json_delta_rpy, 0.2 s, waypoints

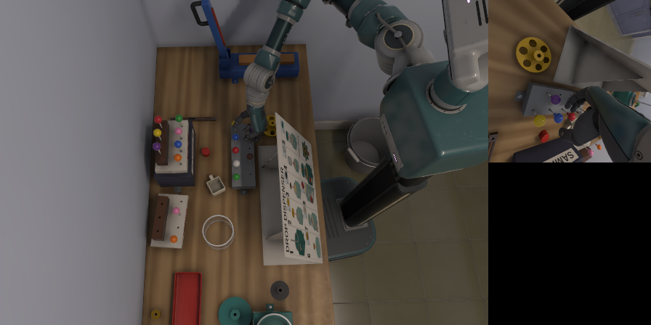R 412 -232 118, 67 5 -74, -57 68 -47, 39, tips 15 20 125, 24 74 125, 6 74 126, -10 41 66, -21 39 60. Camera 514 282 1268, -7 -33 -94, -98 19 1

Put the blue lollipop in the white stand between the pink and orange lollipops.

{"arm": {"position": {"x": 9.9, "y": -1.9, "z": -20.0}, "rotation": {"roll": -0.2, "pitch": 0.1, "yaw": 0.3}, "thumb": {"thumb_x": 0.1, "thumb_y": -0.6, "thumb_z": 0.0}, "index": {"index_x": 0.0, "index_y": 0.4, "index_z": 0.0}, "middle": {"middle_x": 0.0, "middle_y": 0.1, "middle_z": 0.0}, "ring": {"ring_x": -0.1, "ring_y": -0.3, "ring_z": -0.6}, "little": {"little_x": 0.1, "little_y": 0.7, "little_z": -0.9}}}
